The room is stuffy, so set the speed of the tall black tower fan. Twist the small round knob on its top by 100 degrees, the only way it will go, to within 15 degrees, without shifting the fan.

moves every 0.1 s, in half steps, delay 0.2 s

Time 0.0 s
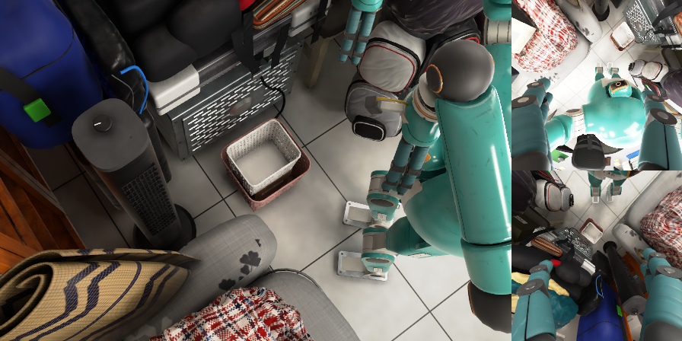C572 R556719391500600500482500402126t500425646i512574647m488574647e610681437 L565702327501600500517500599126t500575645i512426647m488426647e590680267

hold
R494512500499500498500e465530521 L494510500499500498500
R488534503500500496500e414582548 L484528502498500496500e470524499
R483554507500502494500e383620558 L480548504500500494500e459542495
R490552506e398620546 L488552503e466550490
R504538500499500503500e440586527 L488558503499500498500e462556496
R517518495e477548512 L483556505500500494500e455558505
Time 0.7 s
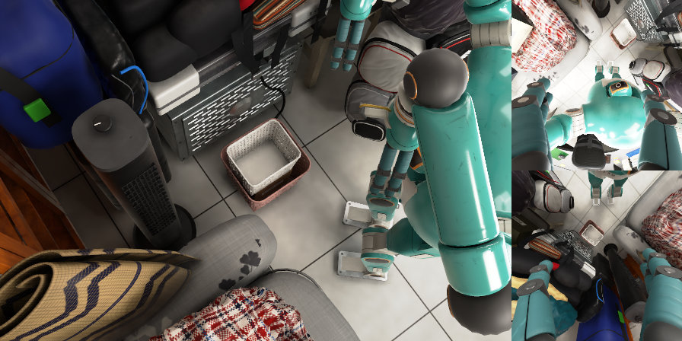C572 R553728391504600500482501402126t500425646i512574647m488574647e595696445 L562710328504600499517500599126t500575645i512426647m488426647e585685267

R521504494502500504500e496522502 L483542505499500492500e463546509
R512496497502500504500
hold
hold
R500504500
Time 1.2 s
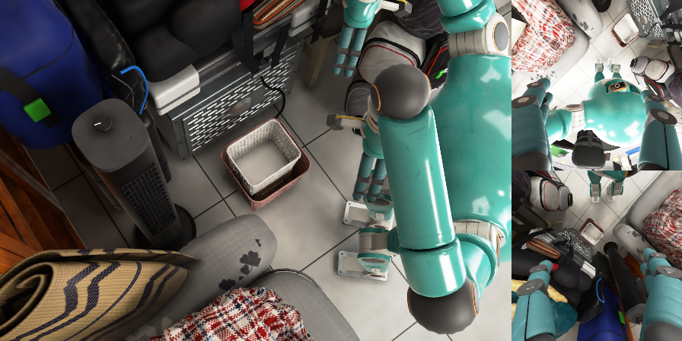C572 R555731391500600501482501402126t500425646i512574647m488574647e587710448 L558720329508600499517500599126t500575645i512426647m488426647e576697267

hold
hold
hold
hold
hold
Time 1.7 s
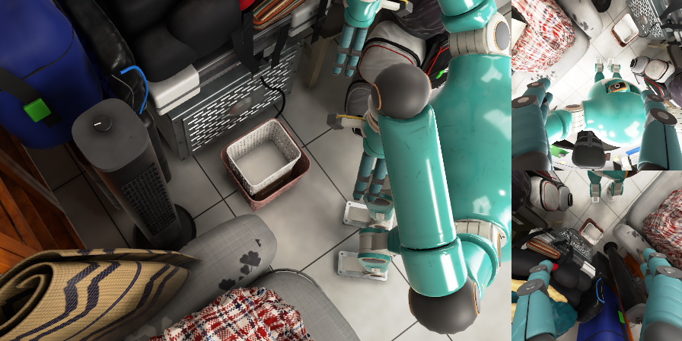C572 R556732391501600500482501402126t500425646i512574647m488574647e587709448 L558720329508600498517500599126t500575645i512426647m488426647e576696267

hold
hold
L481504506500500506500t500492500i500508500m500508500
L459510510499500513500t500488500i500512500m500512500e479508511
L432516519499500520500t500489500i500511500m500511500
L409520526499500524500t500491500i500511500m500511500
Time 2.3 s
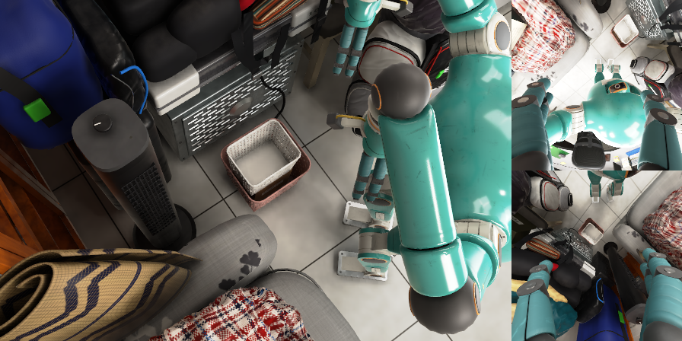C572 R556732391500600500482501402126t500425646i512574647m488574647e587709448 L557720329506600499517500599126t500573646i512428647m488428647e575696268

L396526531499500529500t500493500i500511500m500511500
L391528534498498533500t500494500i500511500m500511500e480506530
L386530533499498535500t500494500i500511500m500511500e482506529
L385532531499500535500t500494500i500511500m500511500e476510527
L384534534499500535500t500493500i500504500m500504500e473514528
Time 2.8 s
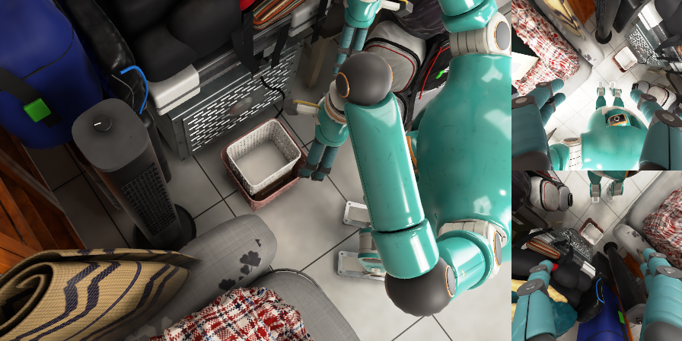C572 R556732391501600500482501402126t500425646i512574647m488574647e587709448 L532726335484599496516506599094t500558646i512446647m488446647e568699274

L386536533499500535500t500492500i500504500m500504500e473514528
L386538533499500535500t500491500i500503500m500503500e473518528
L388538532499500535500t500500499e472520531
L387542531501500534500t500492499i500511499m500511499e470524532
L386542533501500534500t500498500i500501500m500501500
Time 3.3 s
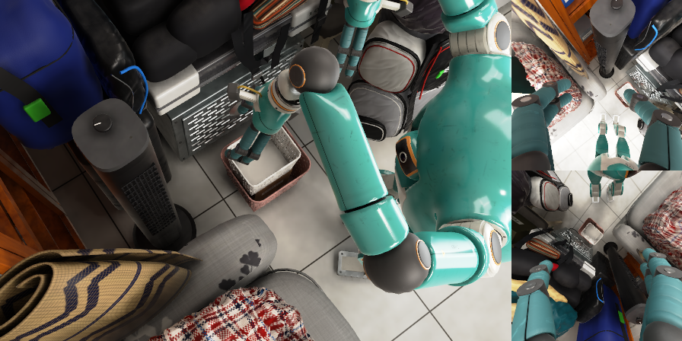C572 R556732391500600500482501402126t500425646i512574647m488574647e587709448 L501735343455589494513513598075t500548646i512456647m488456647e561702282

L388544532499500535500t500494500i500503500m500503500
L388546532499500535500t500501500i500495500m500495500
L388548532500500532500t500501500i500497500m500497500
L392548531500500532500t500501500
L401544527501500530500
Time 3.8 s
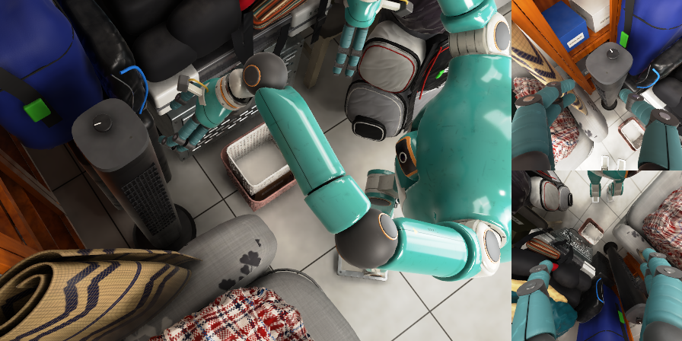C572 R556732391500600500482501402126t500425646i512574647m488574647e587709448 L470746351430571492508518598065t500542646i512460647m488460647e552711292

L415540524500500526500
L438530519499500520500
L460520512502500514500
L479508506
L492504501
